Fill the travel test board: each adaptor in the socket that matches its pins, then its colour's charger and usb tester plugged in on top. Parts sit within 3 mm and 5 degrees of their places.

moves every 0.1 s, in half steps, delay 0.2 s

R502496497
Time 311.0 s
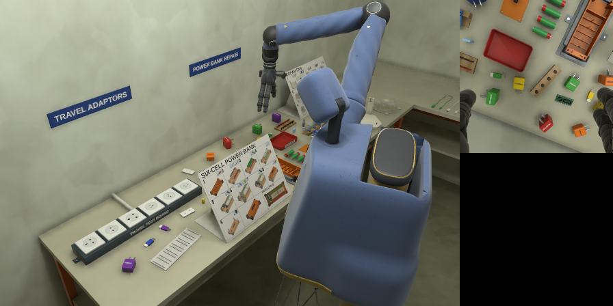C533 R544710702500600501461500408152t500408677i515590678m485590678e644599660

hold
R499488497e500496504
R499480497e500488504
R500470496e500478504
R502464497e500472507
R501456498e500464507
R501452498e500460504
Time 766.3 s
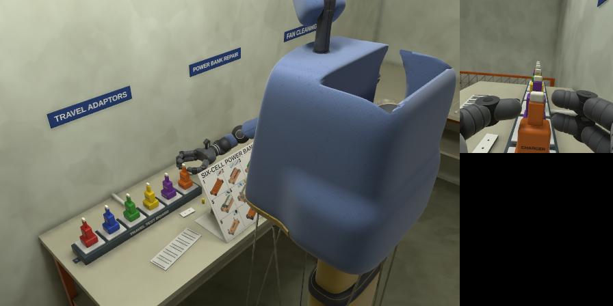C533 R445745609432500427427498568039t500469659i515529661m485531661e606687660

R530436527t500473515i500522511m500521511e536458518
R534418534t500475508i500521504m500520504e544452519
R534404534m500516502e549452515
R537412536e548452512
R537430536
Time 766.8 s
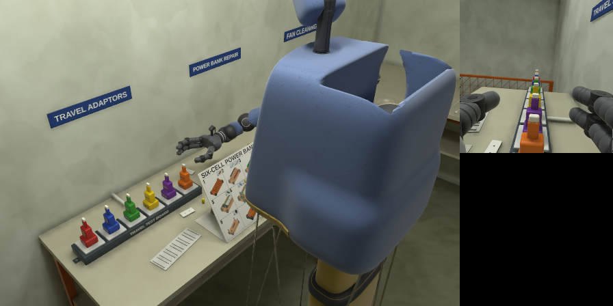C533 R452727617431500427427498569105t500435677i515562678m485562678e617676664

R534452534
R528464528
R517480515
R505492503
hold
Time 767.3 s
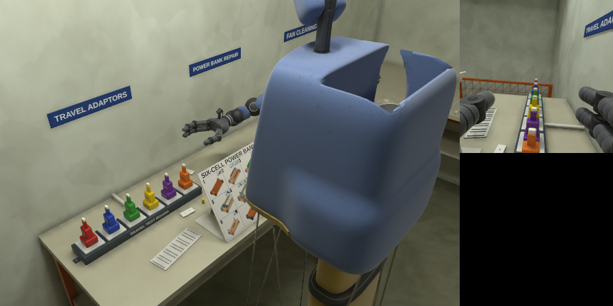C533 R460715626432500427427498568110t500433676i515565678m485565678e626668666

hold
hold
hold
hold
hold
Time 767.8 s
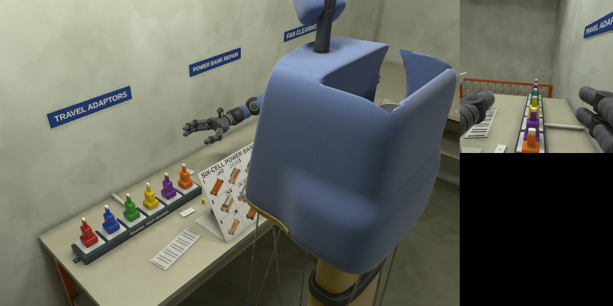C533 R460715626432500427427498568110t500433676i515565678m485565678e625668666

hold
hold
hold
hold
hold
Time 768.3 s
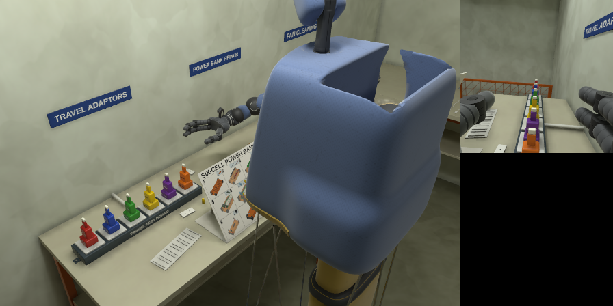C533 R460715626432500427427498568110t500433676i515565678m485565678e625668666

done
